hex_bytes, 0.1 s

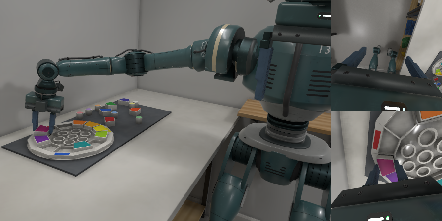R -399 383 838, -14 99 -1, 99 14 8, 41. L 198 88 343, 0 100 0, -85 0 52, 110. Base. Camera 1215, 2 32 95, 100 -7 0

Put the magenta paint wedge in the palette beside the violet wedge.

8017E282478481681AB6C800800800800800800000800800800
